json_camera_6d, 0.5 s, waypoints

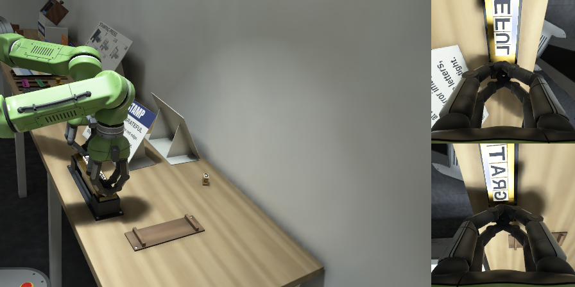R -270 110 900, -18 89 43, 84 -9 54, 0, tips 20 -2 145, 18 4 145, -18 4 145, -18 -5 145. L -380 20 1042, -18 88 43, -84 9 -54, 0, tips 20 2 144, 18 -5 145, -18 -2 144, -18 5 146. Base. Camera 600, 18 -89 -43
{"right": {"position": [-0.270, 0.110, 0.900], "rotation": [-0.515, -0.453, 0.728, 0.839, -0.089, 0.537], "gripper": 0.000, "thumb": [0.020, -0.002, 0.145], "index": [0.018, 0.004, 0.145], "middle": [-0.018, 0.004, 0.145], "ring": [-0.018, -0.005, 0.145]}, "left": {"position": [-0.380, 0.020, 1.042], "rotation": [0.513, 0.458, -0.726, -0.840, 0.091, -0.536], "gripper": 0.000, "thumb": [0.020, 0.002, 0.144], "index": [0.018, -0.005, 0.145], "middle": [-0.018, -0.002, 0.144], "ring": [-0.018, 0.005, 0.146]}, "base": [0.000, 0.000, 0.000]}

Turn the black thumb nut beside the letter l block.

{"right": {"position": [-0.270, 0.109, 0.900], "rotation": [-0.515, -0.451, 0.729, 0.839, -0.090, 0.537], "gripper": 0.025, "thumb": [0.018, -0.019, 0.147], "index": [0.018, 0.021, 0.147], "middle": [-0.018, 0.020, 0.146], "ring": [-0.018, -0.019, 0.146]}, "left": {"position": [-0.381, 0.018, 1.041], "rotation": [0.516, 0.458, -0.724, -0.838, 0.092, -0.538], "gripper": 0.025, "thumb": [0.018, 0.019, 0.147], "index": [0.018, -0.022, 0.147], "middle": [-0.018, -0.022, 0.147], "ring": [-0.018, 0.020, 0.147]}, "base": [0.000, 0.000, 0.000]}
